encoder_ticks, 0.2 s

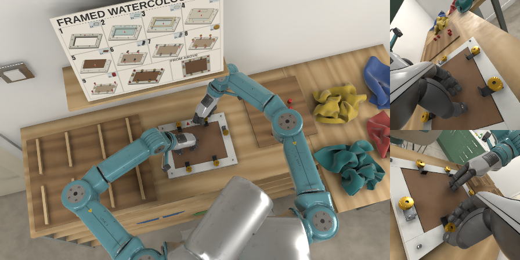R joints 101 10 -101 42 135 -81 -92, 586 -54 856, 0 0 -100, -47 88 0, 22, tips 15 28 124, 23 65 126, 6 65 125. L joints 90 38 -85 108 85 -54 -9, 482 48 852, 0 1 -100, -23 97 1, 25, tips 16 -27 125, 23 -67 125, 6 -67 125. Torso joints 205. Base. Camera 65 119 2159, 35 -9 -93, -25 -97 0
3199,2156,899,2528,3583,1131,999,22,15,28,124,23,65,126,6,65,125,3073,2479,1085,3276,3012,1429,1948,25,16,-27,125,23,-67,125,6,-67,125,205,0,0,2048

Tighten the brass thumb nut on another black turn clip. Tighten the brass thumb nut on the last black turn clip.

3198,2148,900,2511,3583,1124,994,22,15,29,124,23,65,126,6,65,125,3061,2481,1079,3274,3003,1440,1943,26,15,-27,125,23,-68,125,6,-68,125,205,0,0,2048
